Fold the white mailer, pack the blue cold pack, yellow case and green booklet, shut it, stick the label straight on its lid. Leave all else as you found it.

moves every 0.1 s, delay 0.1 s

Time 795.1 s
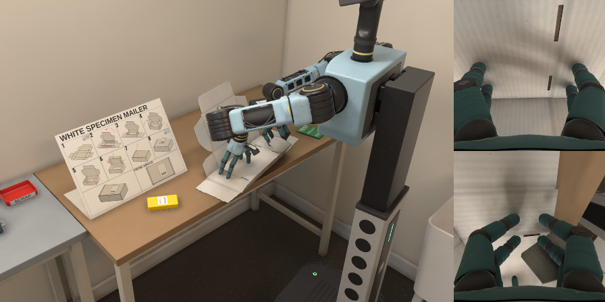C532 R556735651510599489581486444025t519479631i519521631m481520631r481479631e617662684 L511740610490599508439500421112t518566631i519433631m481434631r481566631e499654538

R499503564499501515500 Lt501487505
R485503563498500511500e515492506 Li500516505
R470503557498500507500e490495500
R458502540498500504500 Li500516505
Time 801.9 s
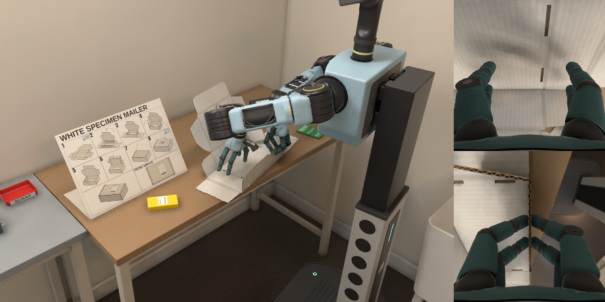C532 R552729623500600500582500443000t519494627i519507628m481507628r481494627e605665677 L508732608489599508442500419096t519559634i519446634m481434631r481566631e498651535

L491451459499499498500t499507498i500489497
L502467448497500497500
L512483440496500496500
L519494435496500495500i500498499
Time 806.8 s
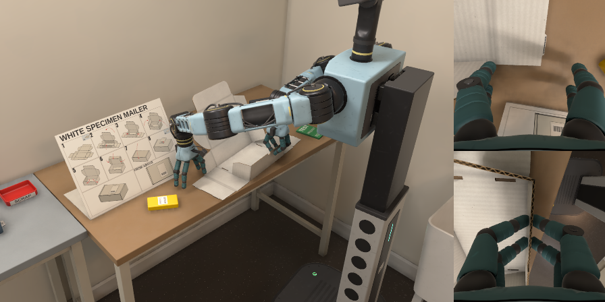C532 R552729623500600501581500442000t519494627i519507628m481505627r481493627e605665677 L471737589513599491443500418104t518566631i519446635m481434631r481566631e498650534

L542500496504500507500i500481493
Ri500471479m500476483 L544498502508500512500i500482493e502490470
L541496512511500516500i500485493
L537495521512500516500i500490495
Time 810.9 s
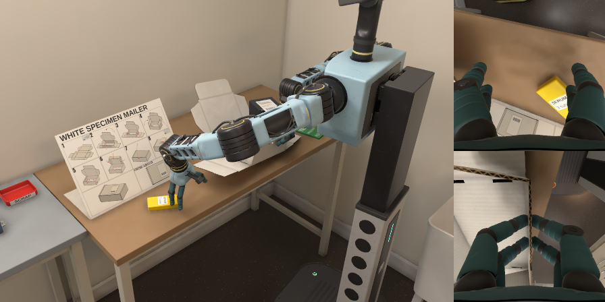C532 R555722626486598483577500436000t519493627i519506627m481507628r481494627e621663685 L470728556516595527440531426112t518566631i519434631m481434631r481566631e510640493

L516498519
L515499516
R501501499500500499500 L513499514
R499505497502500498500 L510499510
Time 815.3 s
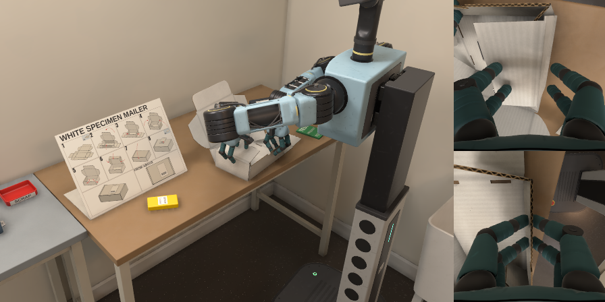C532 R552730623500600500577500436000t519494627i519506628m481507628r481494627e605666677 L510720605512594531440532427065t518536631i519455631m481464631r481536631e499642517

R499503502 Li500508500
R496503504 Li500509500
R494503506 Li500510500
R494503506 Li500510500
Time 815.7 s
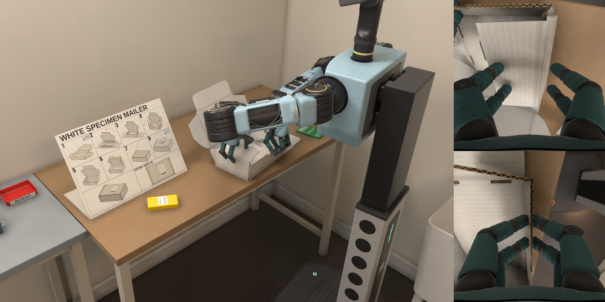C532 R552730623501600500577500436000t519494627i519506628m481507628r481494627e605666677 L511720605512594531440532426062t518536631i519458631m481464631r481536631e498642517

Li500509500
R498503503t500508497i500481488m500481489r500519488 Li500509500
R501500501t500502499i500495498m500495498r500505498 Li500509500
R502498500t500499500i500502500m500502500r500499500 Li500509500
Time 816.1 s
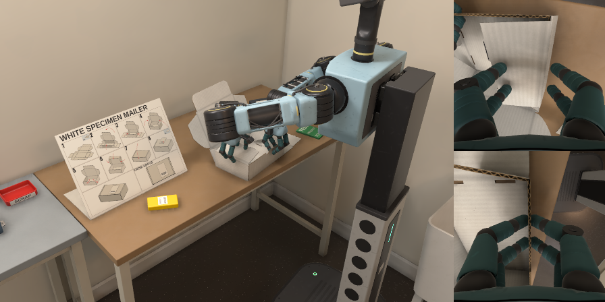C532 R551729624501600500577499436000t519494627i519507628m481507628r481494627e605665677 L511720605512594531440532427058t518536631i519462631m481464631r481536631e499642517

R502498499t500497500i500503500m500503500r500497500 Li500509500
R503494499t500499500i500501500m500501500r500500499 Li500510500
R505482498t500498500i500502500m500502500r500499500
R506469499500502501500t500491501i500509501m500509501r500491501 Li500511500
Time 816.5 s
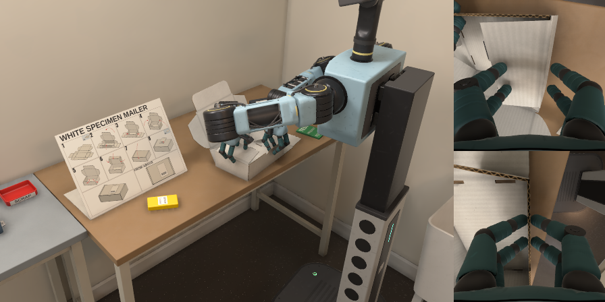C532 R551729624501600500577499436003t519491628i519509628m481509628r481491627e605665677 L511720605513594531440532427058t518536631i519462631m481464631r481536631e499642517

R505464503500508500500t500483502i500516502m500516502r500481502e501485509
R504468507500514500500t500483503i500516503m500516503r500480503
R501478512500519500500i500512502m500512502r500487502 Li500511500
R499488514500522500500i500507501m500507501
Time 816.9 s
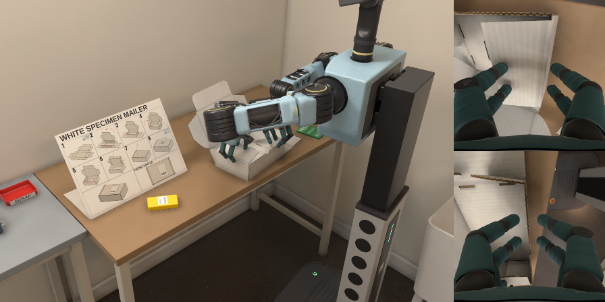C532 R552719625500600500573500431028t519477630i519521630m481521630r481477629e606661680 L511720605513594531440532427057t518536631i519463631m481464631r481536631e499642517

R498495515500524499500
R497497515500525499500t500499500i500503500m500502500 Li500511499
R497498515500525500500
R497498515501524500500m500501500
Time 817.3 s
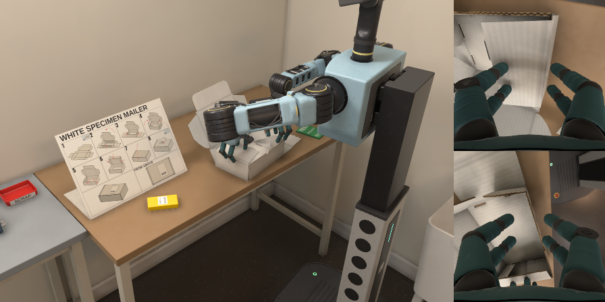C532 R552715630501600500552500415040t519472631i519528631m481528631r481471630e608661681 L511720606513594531440532427057t518536631i519463631m481464631r481536631e499642517

R497499515501524500500
R497499515500524500500
R497498515500525500500
R497498515500525500500
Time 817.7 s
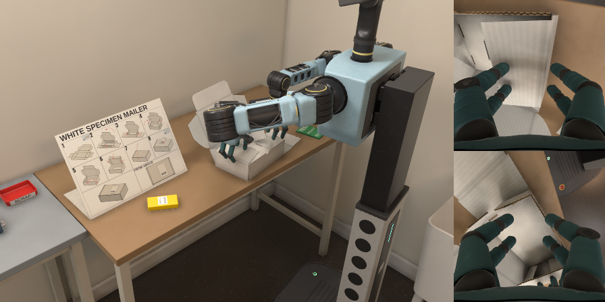C532 R551715635501600500526500404042t519471631i519529631m481528631r481471630e610661682 L511720605513594531440532427055t518536631i519465631m481464631r481536631e499642517

R497498516501524500500 Li500509500
R497498515500524501500 Li500508500
R498498515500524501500
R498498515500524500500
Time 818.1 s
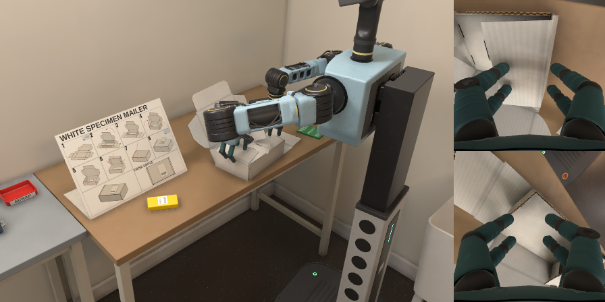C532 R550714640501600500498500400042t519471631i519529631m481529631r481471630e612661683 L511720605513594531440532427055t518536631i519465631m481464631r481536631e499642517

R497498515500524500500
R497499515501525500500
R497498515501525500500 Li500507500
R497499515501524500500
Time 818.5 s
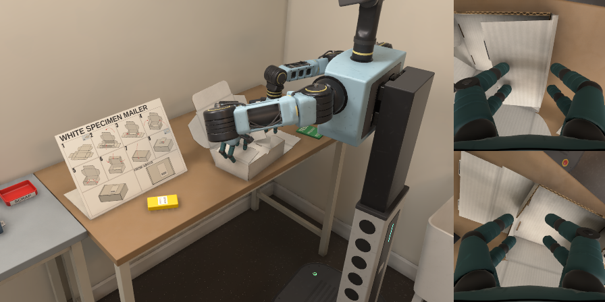C532 R548714645500600500471500404042t519471631i519529631m481529631r481471630e614662684 L511720605513594531440532427055t518536631i519465631m481464631r481536631e499642517

R497501515500524500500
R497506514500523500500
R499516511500518500500
R500522508500513500500
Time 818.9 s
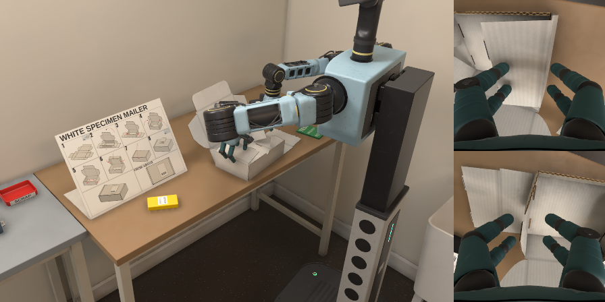C532 R547714650501600500445500416042t519471631i519529631m481529631r481471630e615663684 L511720605513594531440532427055t518536631i519465631m481464631r481536631e499642517

R500518504 Li500506500
hold
hold
hold
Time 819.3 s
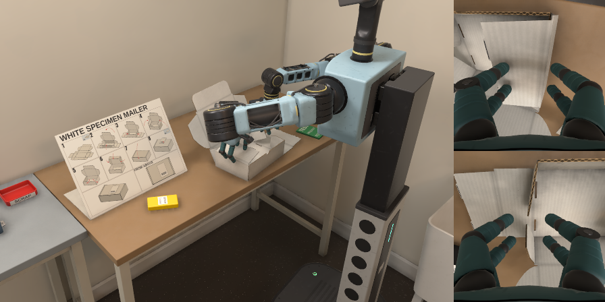C532 R547720652501600500436500423042t519471631i519529631m481529631r481471630e616665683 L511720605513594531440532427055t518536631i519465631m481464631r481536631e499642517

hold
hold
hold
R501499500 Li500505500
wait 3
R501507501496500496500
R500514501493500492500e491501495
R499517501493500491500t500504500i500495500m500495500r500505500 Li500505501
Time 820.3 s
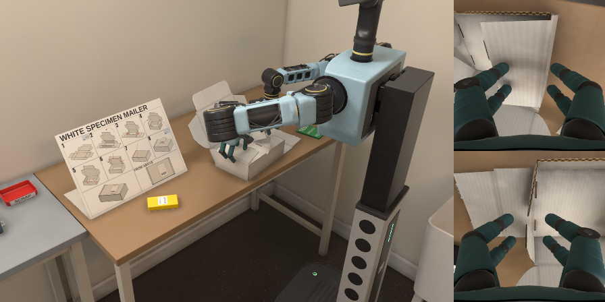C532 R547720652501600499436500423042t519471631i519529631m481529631r481471630e616665683 L511720605513594531440532427056t518536631i519464631m481464631r481536631e499642517

R498514499495500493500i500496500m500496500r500504500
R498511499497500496500t500505500i500496500m500496500
R499509498497500497500t500502500m500498500r500502500
R499508498498500498500t500505499i500492499m500492499r500507499 Li500505500
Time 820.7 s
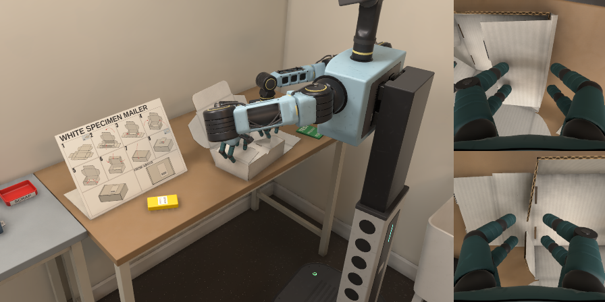C532 R547725652510599492436501423035t519475631i519526631m481525631r481475630e613666681 L510720605513594531440532427056t518536631i519464632m481464631r481536631e499641517

R499508498498500498500t500505500i500496500m500496500r500504500
R498508498498500498500i500496500m500496500
R499509498498500497500t500504501i500497501m500497501r500503501
R499509498498500497500t500504501i500496501m500497501r500503501 Li500504500
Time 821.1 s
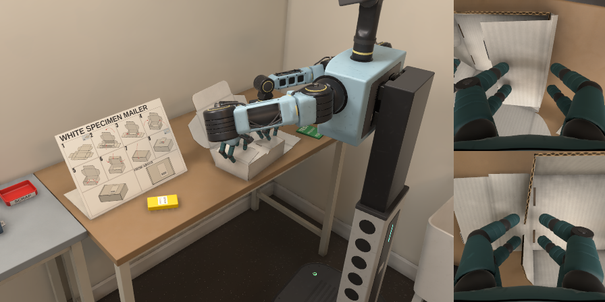C532 R546728651513599490436500423025t519480631i519521630m481520630r481479630e612667680 L511720605513594531440532427056t518536631i519464631m481464631r481536631e499641517

R499508498498500497500t500504500i500496500m500496500
Ri500496500r500504500
R500503499t500504499i500495499m500495499r500505499
Rt500501500i500498500m500498500r500503500
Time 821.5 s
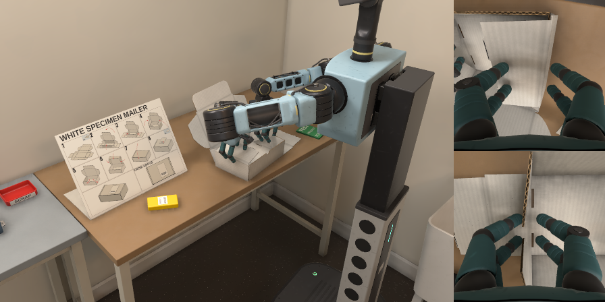C532 R545731651517598487436501423017t519484631i519517631m481517631r481482631e610668678 L510720605513594531440532427056t518536631i519464631m481464631r481536631e499641517

Rt500504499i500495499m500495499r500505499
Rt500504500i500496500m500497500r500504500 Li500504500
Rt500505500m500496500r500504500
Ri500496501m500497501r500504501
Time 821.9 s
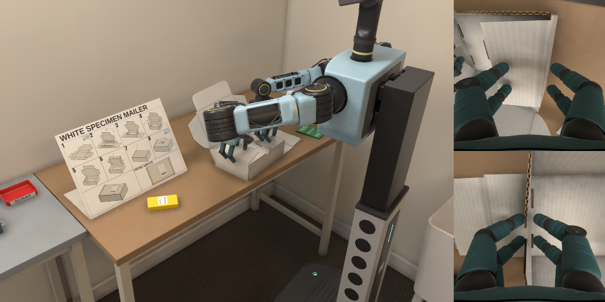C532 R545731651517598487436501423009t519488631i519512630m481513630r481486631e610668678 L510720605513594531440532427056t518536631i519464631m481464631r481536631e499641517

Rt500504500i500496500m500496500r500504500
Rt500505500i500496500m500496500r500504500
Ri500495500m500495500r500505500
Rt500499500i500499500r500505500 Li500504500
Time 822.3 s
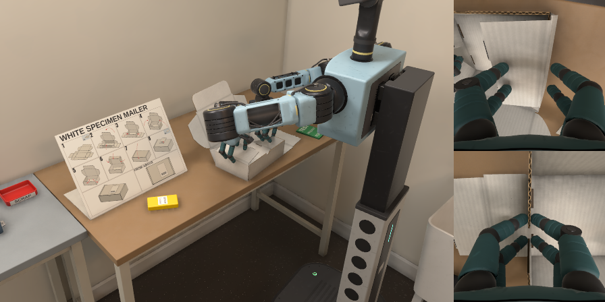C532 R545731651517598487436501423001t519492631i519509631m481509631r481490631e610668678 L510720605513594531440532427056t518536631i519464631m481464631r481536631e499641517

Rt500502499i500496498m500498499r500503499
Rt500506497i500491495m500493496r500508496
Rt500511495i500487493m500488493r500512493
Rt500511495i500486493m500486493r500514493
R501500500500500501500r500513493
R501504500502500503500
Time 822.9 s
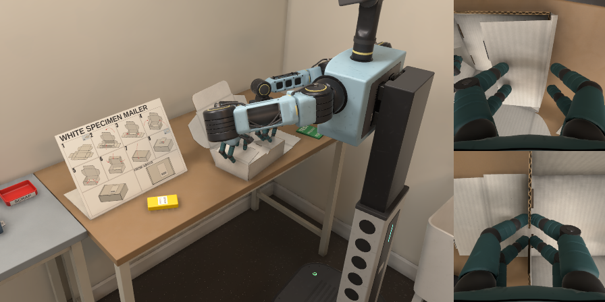C532 R545731651517598487436501423000t519494631i519508631m481507630r481493631e610668678 L510720605513594531440532427056t518536631i519464631m481464631r481536631e499641517

R501509499505500506500t500509496
R502514499507500508500
R502519498508500509500
R503521498507500510500 Li500503500
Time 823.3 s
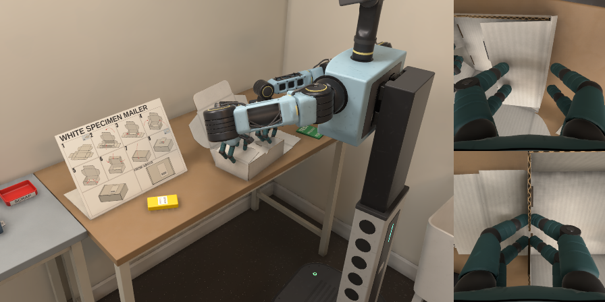C532 R545733650510599493436501423000t519494631i519507630m481507630r481493630e611668678 L511720605512594531440532426055t518536631i519465631m481464631r481536631e499641517

R502522498507500510500
R501522499508500510500
R501520499507500508500 Li500501500
R501515500502500502500
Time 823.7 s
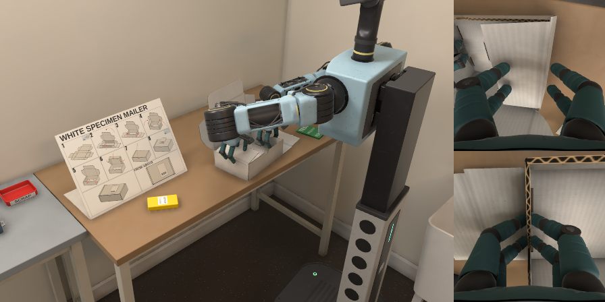C532 R546739650500600501437500423000t519494631i519507630m481507630r481493630e615670679 L511720605512595530440531426054t518536631i519466631m481464631r481536631e498642517

R500508500496501495500
R500507501491501489500 Li500499500
R500506500489500487500
R501506500492500490500
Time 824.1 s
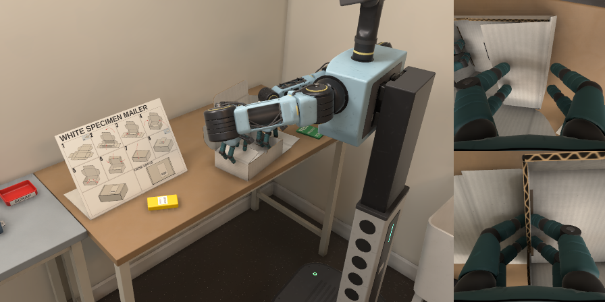C532 R545739650505600497436501423000t519493631i519507630m481506630r481492630e614671678 L511720605512595530440531426054t518536631i519466631m481464631r481536631e498642517

R502507500495500494500 Li500499500
R502507500
Li500499500
hold
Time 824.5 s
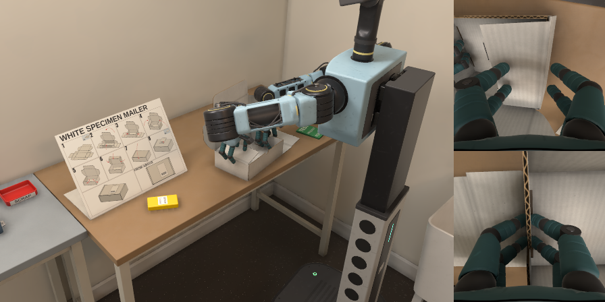C532 R545739650510599492436500423000t519493631i519508630m481506629r481492629e611671677 L510720605512595530440531426055t518536631i519465631m481464631r481536631e498642517

Li500498500
L499504503501498504500
L497509507503496510500
L496514509504494516500t500499500
L496516508504494520500
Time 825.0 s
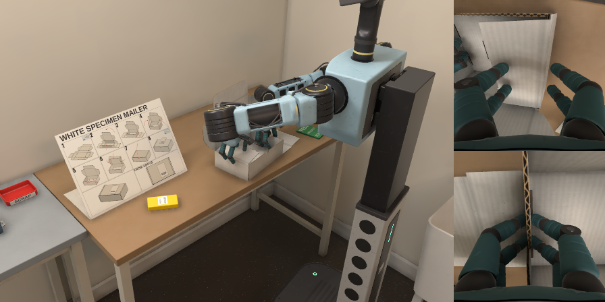C532 R545739650510599493436500423000t519493631i519508630m481506629r481492629e611671677 L510721606508595532440530426056t518536631i519464631m481464631r481536631e498642518

L498515507504495521500t500498500i500504500m500504500r500496500
L499515505503496522500t500494499i500510499m500509499r500491499
L499514504502497523500t500489498i500518497m500517497r500483497e499513518
L498513503501497523500t500484497i500526495m500524494r500476494
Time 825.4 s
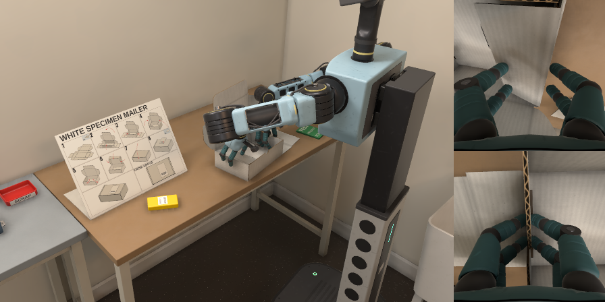C532 R545739650510599493436500423000t519493631i519508630m481506629r481492629e611671677 L509726608485592535439519423053t518534631i519465631m481467631r481533631e498646521

L498512503501498523500t500490499i500517497m500514497r500486497
L499512504500499522500t500493499r500487497
L501512505500500521500t500496500i500503500m500499501r500492499
L501511505499501521500t500500501i500496501m500494502r500497499
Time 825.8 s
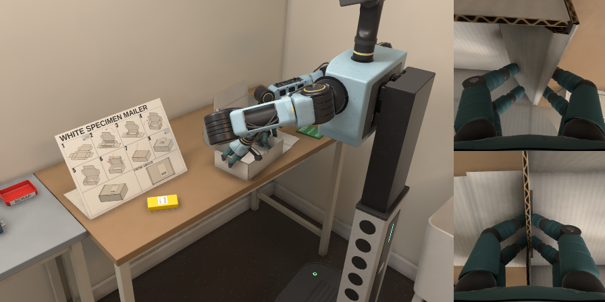C532 R545739650510599493436501423000t519493631i519508630m481506629r481492629e611671677 L507730608461585535438504422029t518525630i519480628m481486627r481524629e498650527

L501510504499501518500i500494502m500493502r500497500
L500508502498501515500
L500506501498501512500t500493498i500508498m500506498r500484496
L499505499497501510500t500489496i500517495m500514495r500477492
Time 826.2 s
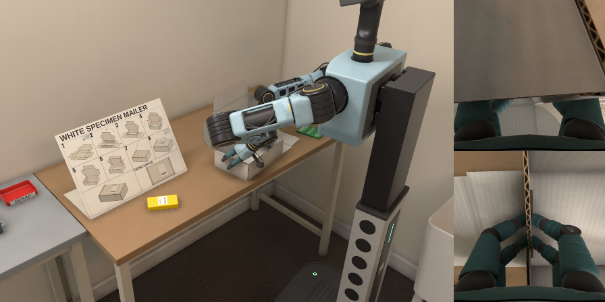C532 R545739650510599493436501423000t519494631i519508630m481506629r481492629e611671677 L507733609444575535438491422035t518526631i519475630m481480629r481527630e500656534

L499504499498501507500t500486495i500521493m500518493r500473490
L499502499t500484495i500523492m500518493r500469488
L500501499t500485496m500513495r500469488
L500500499t500486496i500522492r500469487
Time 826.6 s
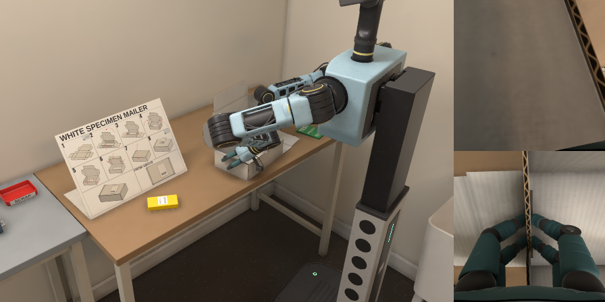C532 R545739650510599493436501423000t519494631i519508630m481506629r481492629e611671677 L506734608437570534439484422021t518519628i519482628m481495624r481522629e500658536

L499499499t500487495i500522491m500510495r500469486
L499499499t500487495m500512494r500470485
Lm500513493r500471485
L502499501t500490496i500511495m500514492r500472485
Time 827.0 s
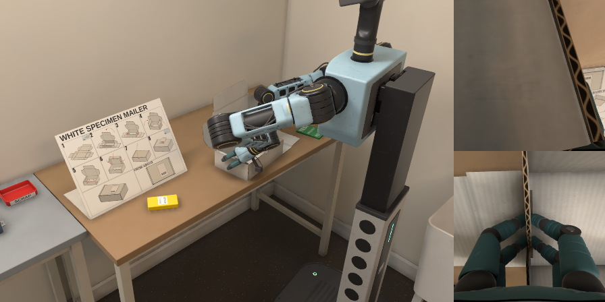C532 R545739650510599493436501423000t519493631i519508630m481506629r481492629e611671677 L505733607437570534440484422004t518513627i519492626m481496624r481516629e500657535

Lt500489496i500513494m500515491r500471484
Lt500489495i500514493m500516490r500470483
Lt500488495i500515492m500518489r500469482
L501500502499501500500t500488494i500516491m500519487r500468481
Lt500487494i500517491r500468480
hold
Lt500490495i500513493m500515490r500473484
L501503501501501498500t500495497i500507497m500510494r500479489
Ri500487494m500489495r500513495 L500507500503501497500t500498500i500502500m500506497r500483493
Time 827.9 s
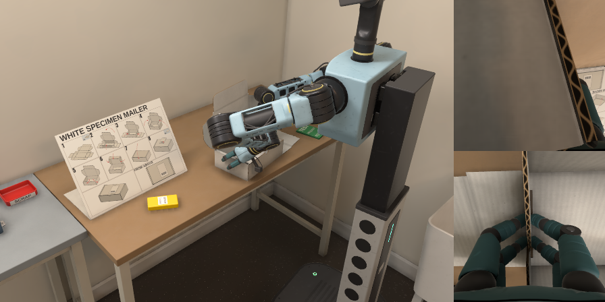C532 R545739650510599493436501423000t519494631i519508630m481506629r481492629e611671677 L505733607437570534439483422004t518512627i519492627m481496624r481515629e500657535

L499511499505501496500t500499500i500498501m500503498r500486494
L499514499505501495500t500501500i500496502m500502499r500488495
L498517499505500494500t500501500i500494502m500501499r500490496
Rt500506497i500490496m500492497r500509497 L497515499505500494500t500502501i500502499m500503499r500492498
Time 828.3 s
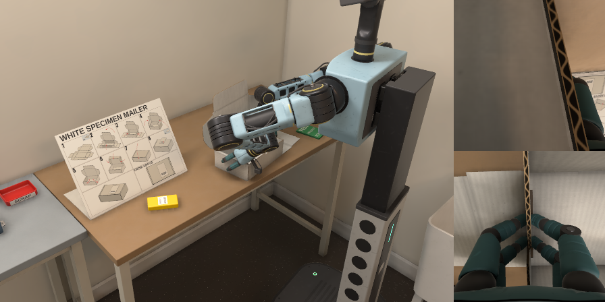C532 R545739650510599492436500423000t519494631i519508630m481506629r481492629e611671677 L504735607439570538438489422007t518514628i519490628m481494624r481515629e500658532

R502506499t500502499i500497499m500497499r500503499 L497514498t501500500i500502498m500496502r500493497
R502505499t500499500i500501500m500501500r500499500 Lt500499500i500503498m500495503r500493498
R502504499t500497500i500503500m500503500r500496500 Li500500499
R501504499t500495500i500505500m500505501r500494501 Lt500496500i500503500m500501501r500491498
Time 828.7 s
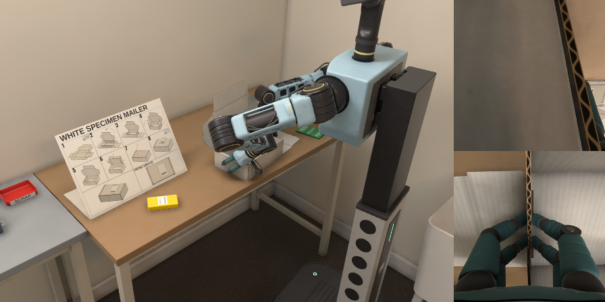C532 R545739650510599492436500423000t519493631i519509631m481507629r481492629e611671677 L505737607443573538440495420010t519517629i519490627m481492626r481517629e500658531

R501504499t500490500i500508500m500510502r500489502 Lt500499500i500501500m500503499r500497499
Rt500492500m500513502r500486502 L496507498t500501500i500498501m500501499r500501500
Rt500495500m500515503r500485503 L495503498t500504500i500496501m500498499r500504500e500499496
Ri500502500m500516503r500484503 L495498498504503502500t500506500i500491501m500493500r500505500e499496494
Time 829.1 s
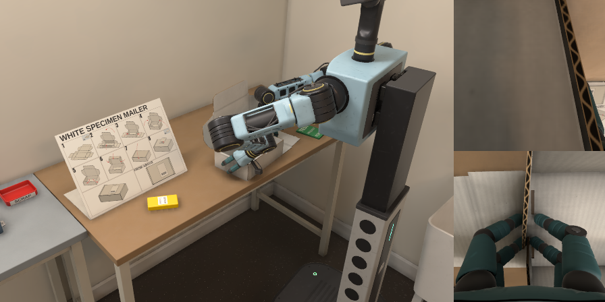C532 R546739650510599492436500423015t519484631i519515631m481509628r481489628e611671677 L505737607443573538440495420010t518517629i519491627m481493626r481518629e500658531

Rm500515503r500485503 L495492498t500515501i500477504m500481504r500515501e498493493
Rm500514503r500486503 L497488498503502500500t500507501i500484503m500486504r500508501
Rm500512503r500488503 L501486496500502494500t500511501i500482503m500480504r500512501
Rm500510503r500491503 L504486494497501486500t500505501i500492501m500488502r500505501
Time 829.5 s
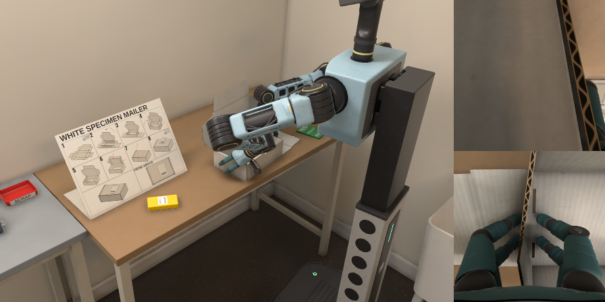C532 R545739650511599492436500423018t519483631i519517631m481519629r481479630e611671677 L504735607443572540439496421037t518529630i519476630m481480629r481528630e500656529

Rm500507503r500494503 L506487494494501480500t500507501i500492501m500488502r500507501
Rm500503502r500498502 L506486497493501477500
Rm500497501r500503500 L505485499492501477500
Rm500495500r500505500 L505484501491502477500i500498500m500498500
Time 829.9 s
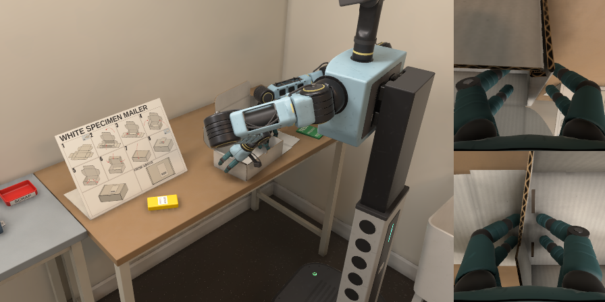C532 R545739649510599492436500423018t519483631i519517631m481523631r481475631e611671677 L506731604458583537438503422053t518535631i519466631m481466631r481534631e499650524

Rr500506500 L505484502491502477500
Rm500495500 L505485503491502478500
L504489503494502483500
Rm500499499r500507499 L502493503
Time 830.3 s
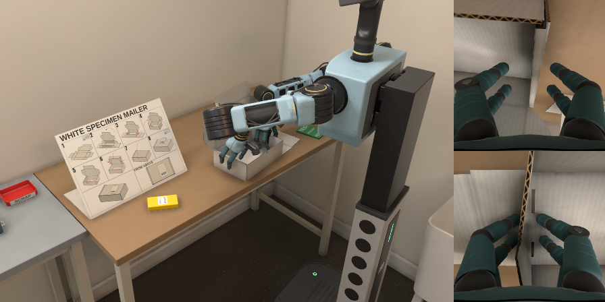C532 R545739649510599492436500423018t519483631i519517631m481523631r481475632e611671677 L508727604481594528438511422055t518536631i519464631m481464631r481536631e498643522

hold
hold
Rm500499500
Rm500501500
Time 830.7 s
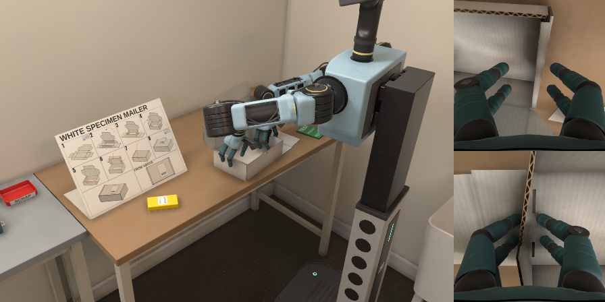C532 R545739650511599492436501423018t519483631i519517631m481524631r481476631e611671677 L508725605490596526439514422055t518536631i519464631m481464631r481536631e497642523

Ri500499500m500499500r500501500
Rt500503499i500494498m500494499r500507498
Rt500507498i500489497m500489498r500512497 L500501500
Rt500508497i500488495m500487497r500515496
Rt500507498m500487497
Rt500503499i500495498r500507498
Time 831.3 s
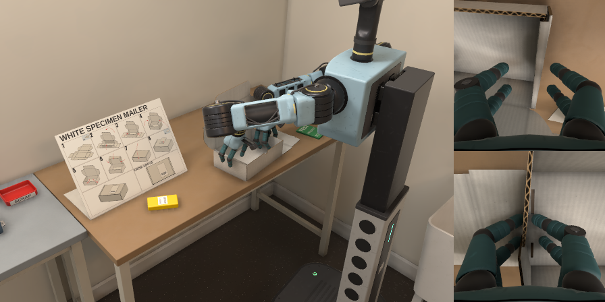C532 R545739649510599492437500423004t519488629i519509629m481520629r481484629e611671677 L508725605490596526439515422055t518536631i519464631m481464631r481536631e497642523

Rt500502500i500498500m500495500r500502500
Rt500500501i500500502m500502502r500498502
Ri500502502m500506503r500495502
Rt500499501i500502502m500507503r500494503 L503493501499501500500
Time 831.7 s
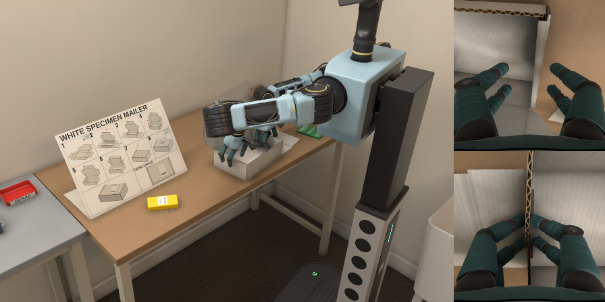C532 R545739649511599491437500423001t519490629i519507628m481513628r481490628e611671677 L508725605490596526439514422055t518536631i519464631m481464631r481536631e497642522

L506481503499504498500e499490502
Rt500497501i500505501m500504502 L510473503498509498500t500488500i500512500m500512500r500488500e499486501
Rt500495501i500506501r500494502 L512474502498515498500e499485499
Ri500506501m500505503 L514481499498520499500t500488500i500512500m500512500r500488500
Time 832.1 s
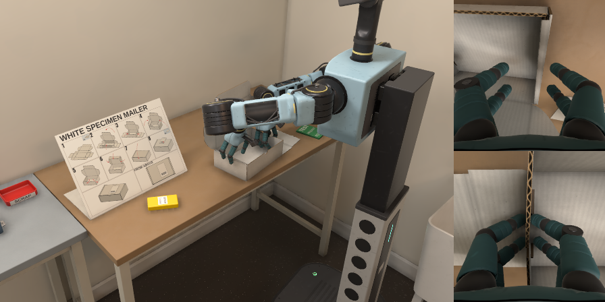C532 R545739649511599491436500423004t519489630i519509630m481513628r481489628e611671677 L509721605492596525436514425052t518534632i519466631m481466631r481534632e497639523

L513488497498522500500t500487500i500512500m500513500r500487500
L513492496498523501500t500494500i500509500m500509500r500491500
Rt500499500i500502500 L512495496498523501500t500492497i500512497m500512496r500488496
Rr500495502 L513497496498524501500t500496500i500504500m500505500r500495500
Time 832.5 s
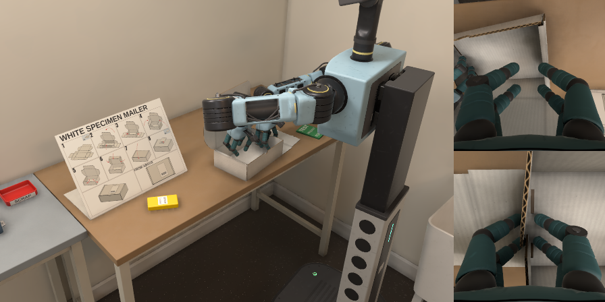C532 R545739649511599491436500423014t519484631i519514631m481513629r481488629e611671677 L514715605498597524420513441022t518518632i519480631m481481632r481519632e497636522

Rm500506502 L512497496498524501500t500492498i500509497m500510497r500490497
L512498496499524502500t500486495i500518492m500519492r500481492
L512498496499523502500t500497499i500504499m500504499r500496499
Ri500499500m500505502r500496502 L512499496499523502500t500504502i500495503m500494503r500506503
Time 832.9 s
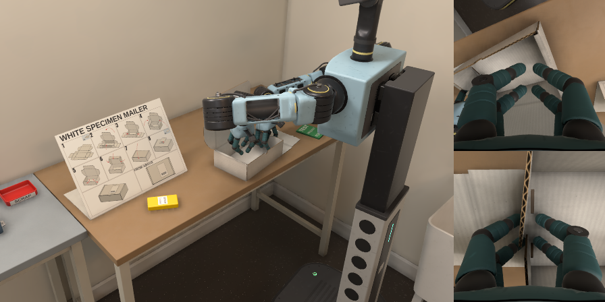C532 R545739649511599491436500423016t519484631i519516631m481513629r481487629e611671677 L517714603503597522407511465003t518510629i519491628m481492629r481508629e497635521

Rt500501500m500504502 L512500496499524502500t500507503i500492504r500508503
Rr500497502 L511501497500524502500m500494502e499496504
L511502497500524502500
Rr500496502 L510503498500523502500
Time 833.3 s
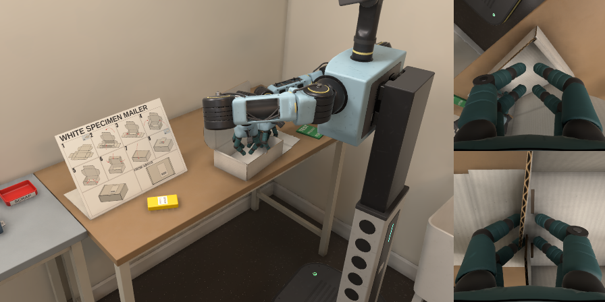C532 R545739649511599492436500423015t519484631i519515631m481513629r481488629e611671677 L521714602507598520401508492010t518513631i519487631m481487631r481513631e497635522

Rm500505502 L510503498501523502500
Rt500499500r500495502 L510504498501523502500
Ri500501500 L510505499501524502500
L509505499501524502500
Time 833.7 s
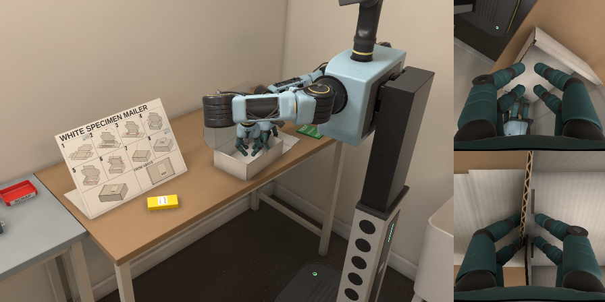C532 R545739649511599492436500423014t519484631i519515631m481513629r481488629e611671677 L524715601509598519402506518011t518514631i519486631m481486631r481514631e497635523

L509506499501524502500
L509506499502523502500
L509507499502523502500
L508512499502521502500
